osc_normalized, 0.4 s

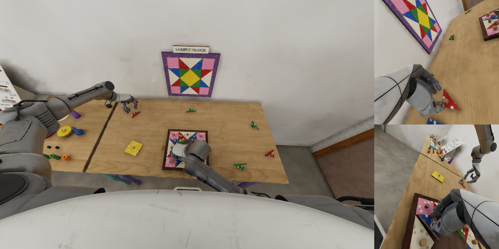R 351 61 844, 0 -1 -100, 42 91 -1, 4, tips 17 40 134, 26 62 136, 7 58 136, -11 45 64. L 691 420 865, 0 0 -100, -63 77 0, 27, tips 15 -29 134, 25 -72 136, 7 -72 135, -11 -44 71. Base. Head 2 57. Camera 125 5 1557, 54 2 -84, 4 -100 0

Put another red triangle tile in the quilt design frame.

[0.001, -0.007, -0.005, 0.000, 0.000, 0.000, 1.00, 0.000, 0.000, 0.000, 0.000, 0.000, 0.000, 0.000, 0.000, 0.000, 0.000, 0.000, 0.000, 0.004, -0.013, 0.001, 0.000, 0.000, 0.000, 0.49, 0.000, 0.000, 0.000, 0.000, 0.000, 0.000, 0.000, 0.000, 0.000, 0.000, 0.000, 0.000, 0.000, 0.000, 0.000, 0.000, 0.000]
